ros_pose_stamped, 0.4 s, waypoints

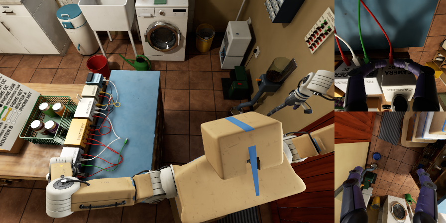R 227 -437 266, 0 0 -100, 0 100 0, 126, tips 0 -74 146, 0 74 147. L 217 704 72, 6 18 -98, -95 31 0, 14, tips 0 16 130, 0 -15 130. Base. Camera -54 227 1077, 47 -9 -88, -24 -97 -3
right_pose: {position: {x: 0.2275, y: -0.4374, z: 0.2661}, orientation: {x: 0.000, y: -1.000, z: 0.000, w: 0.001}}
right_gripper: {position: 0.1261}
right_thumb: {thumb_x: 0.0000, thumb_y: -0.0744, thumb_z: 0.1461}
right_index: {index_x: 0.0000, index_y: 0.0736, index_z: 0.1467}
left_pose: {position: {x: 0.2167, y: 0.7041, z: 0.0716}, orientation: {x: -0.583, y: 0.806, z: 0.056, w: 0.080}}
left_gripper: {position: 0.0138}
left_thumb: {thumb_x: 0.0000, thumb_y: 0.0156, thumb_z: 0.1298}
left_index: {index_x: 0.0000, index_y: -0.0148, index_z: 0.1304}
base: {forward: 0.0000, left: 0.0000, turn_left: 0.000}

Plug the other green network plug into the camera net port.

right_pose: {position: {x: 0.2269, y: -0.4389, z: 0.2656}, orientation: {x: 0.000, y: -1.000, z: -0.001, w: 0.000}}
left_pose: {position: {x: 0.2037, y: 0.6661, z: 0.1045}, orientation: {x: -0.583, y: 0.807, z: 0.055, w: 0.078}}
left_gripper: {position: 0.0214}
left_thumb: {thumb_x: 0.0000, thumb_y: 0.0193, thumb_z: 0.1297}
left_index: {index_x: 0.0000, index_y: -0.0186, index_z: 0.1303}
base: {forward: -0.0001, left: -0.0002, turn_left: 0.000}
